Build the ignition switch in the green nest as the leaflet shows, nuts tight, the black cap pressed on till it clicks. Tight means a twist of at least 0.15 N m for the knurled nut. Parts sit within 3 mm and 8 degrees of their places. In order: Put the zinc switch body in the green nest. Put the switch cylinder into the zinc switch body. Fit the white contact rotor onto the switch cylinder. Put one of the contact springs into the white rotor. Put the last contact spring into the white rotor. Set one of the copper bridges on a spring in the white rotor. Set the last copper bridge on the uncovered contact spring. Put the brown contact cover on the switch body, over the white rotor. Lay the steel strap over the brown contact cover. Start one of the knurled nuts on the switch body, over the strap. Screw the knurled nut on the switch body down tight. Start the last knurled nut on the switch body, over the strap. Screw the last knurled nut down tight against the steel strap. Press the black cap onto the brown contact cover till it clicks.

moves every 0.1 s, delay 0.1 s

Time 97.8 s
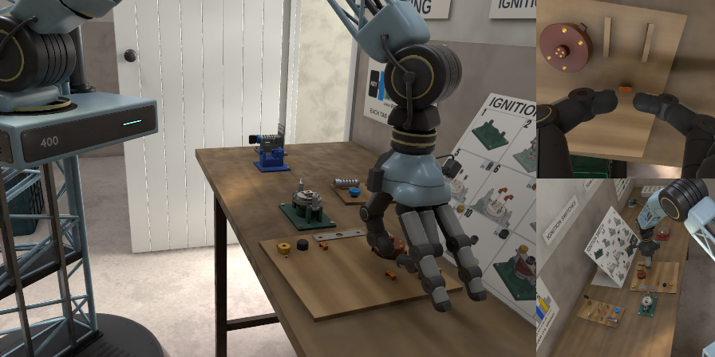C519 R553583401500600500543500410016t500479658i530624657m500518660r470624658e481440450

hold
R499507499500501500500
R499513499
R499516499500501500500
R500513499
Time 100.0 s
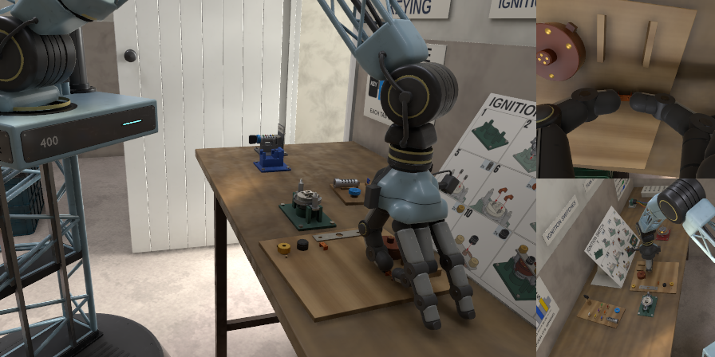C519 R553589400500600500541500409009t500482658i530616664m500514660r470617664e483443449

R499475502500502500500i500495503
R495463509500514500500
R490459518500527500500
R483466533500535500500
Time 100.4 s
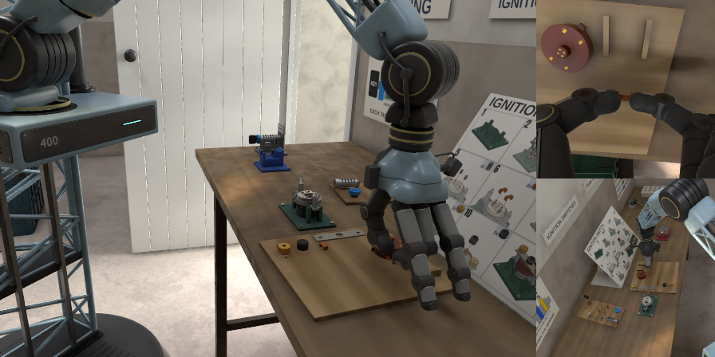C519 R552580402500600500534500406009t500482658i530609669m500514660r470614666e480437452

R478478542500538501500
R475489548500539501500
R474496549500539501500
R473498550499539501500
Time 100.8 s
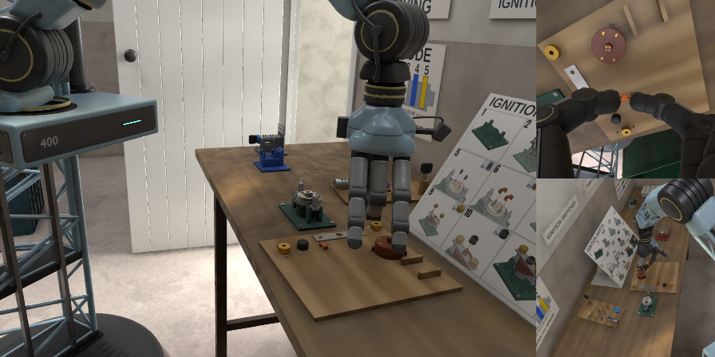C519 R546570415501600500488500401009t500482658i530608669m500514660r470614666e472427469

R474499550499539501500
R475499549500538501500e482492546
R475501547500537501500
R476505545500536501500
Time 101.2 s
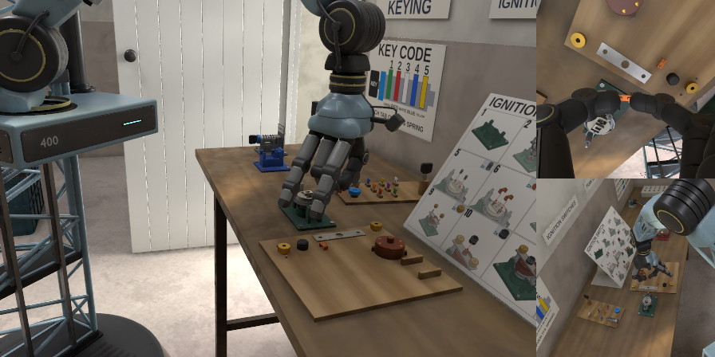C519 R534569439501600500430501428009t500482658i530608669m500514660r470614666e464422488

R478510541500534500500
R485516528500522500500
R491520515500509501500
R497515505500502501500
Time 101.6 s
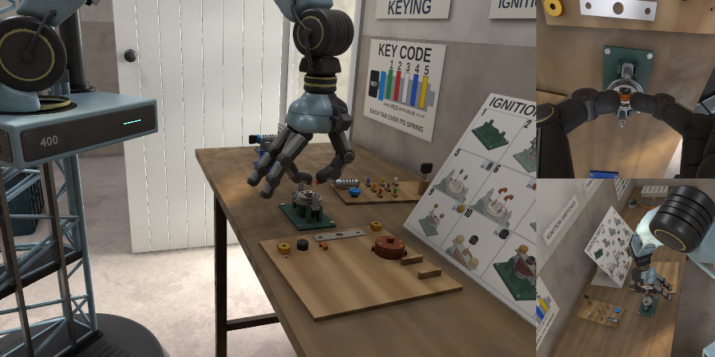C519 R526573456501600500406501466009t500482658i530608669m500514660r470614666e459422503

hold
hold
hold
R500503499500500500500
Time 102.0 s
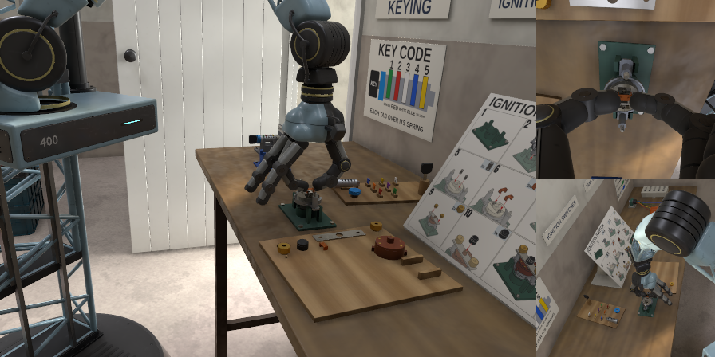C519 R525577458500600500405500468009t500482658i530608669m500514660r470614666e461424504

R500505499
R500504499
hold
hold
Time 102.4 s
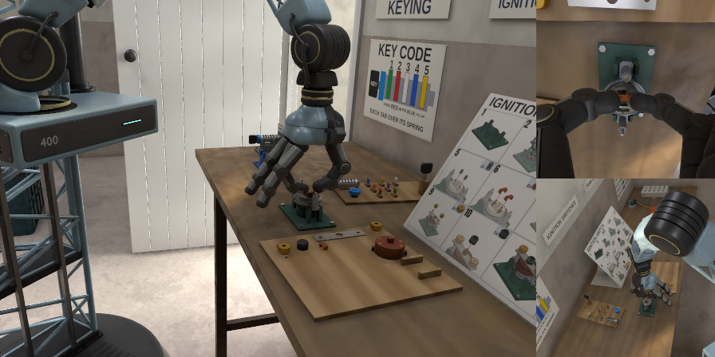C519 R525579458500600500405500468009t500482658i530608669m500514660r470614666e462424503

hold
R500500500500501500500
hold
R500501500
R500502500
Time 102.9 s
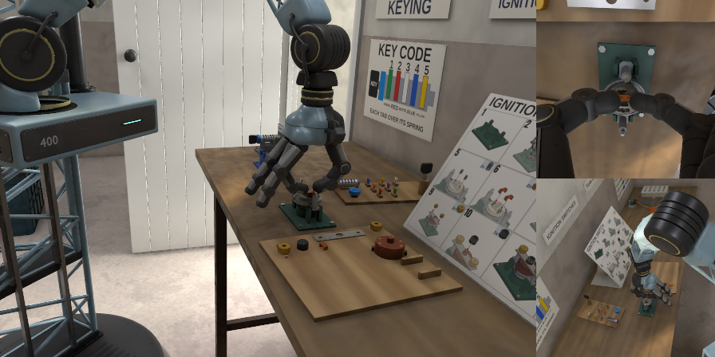C519 R525579458500600500405500469009t500482658i530608669m500514660r470614666e462424504

R500503500
R500503500
R500503500
R500499500t500502500m500496497
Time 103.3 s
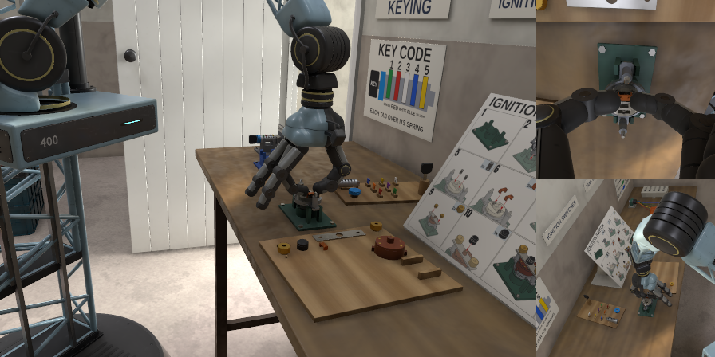C519 R526579458500600500405500469009t500482657i530608669m500515660r470614666e463425504

hold
hold
hold
hold
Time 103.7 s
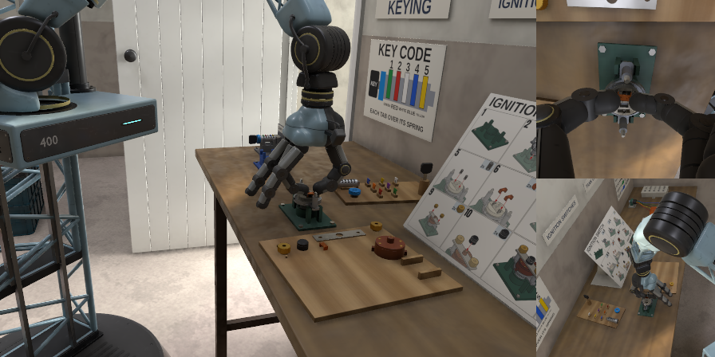C519 R526579458500600500405500469009t500482658i530608669m500514659r470614666e463425504

hold
R498500499502499495500
R498499499503498491500
R498498499502499493500
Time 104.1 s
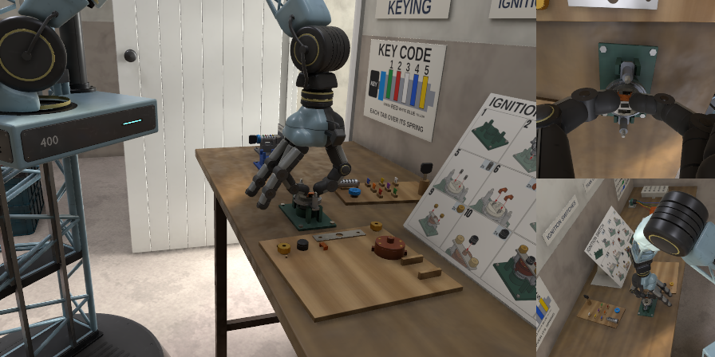C519 R526579458501600500405501469009t500482658i530608669m500514659r470614666e462424502

R499499500
R500500501
Rm500497499
hold
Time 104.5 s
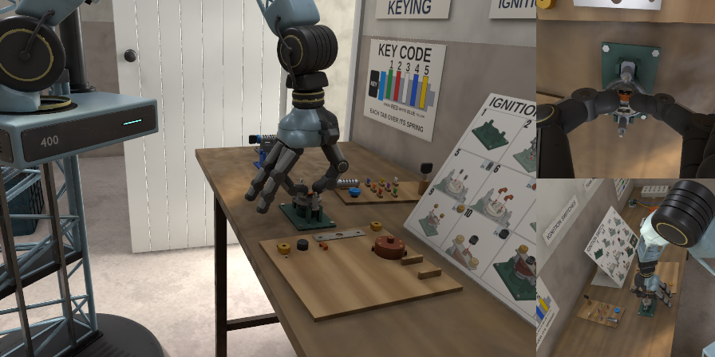C519 R525579458509600502406509468009t500482658i530608669m500514659r470614666e460421498

hold
R500501500
R500502499500501499500
R500503499
